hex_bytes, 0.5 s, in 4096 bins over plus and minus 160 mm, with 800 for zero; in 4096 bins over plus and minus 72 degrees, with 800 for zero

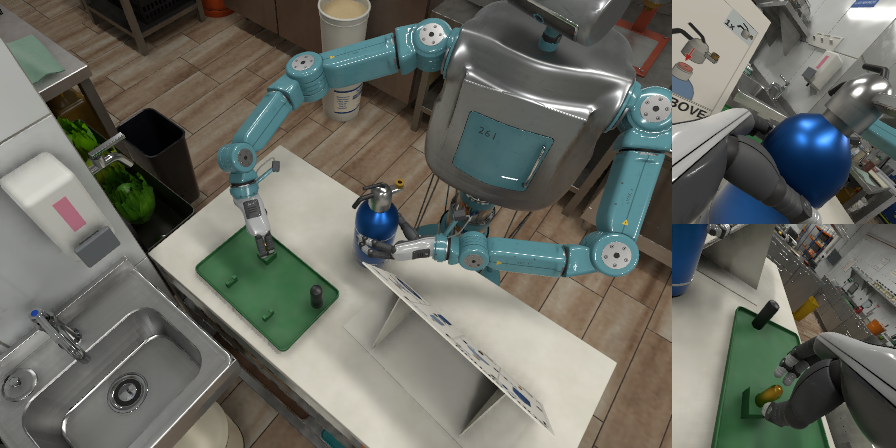R -160 957 578, 2 100 -7, 29 -7 -95, 34, tips 15 22 125, 24 71 125, 6 71 125. L 113 892 588, -68 12 72, 73 -1 69, 94, tips 15 10 124, 21 -100 125, 5 -99 127. Camera 1030, 1 83 55, 100 -2 0

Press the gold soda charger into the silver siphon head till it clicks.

7FF7F9862800800800BCD8008458048007BA8008007BF8038008008018008008002C2800800800800800800800800800
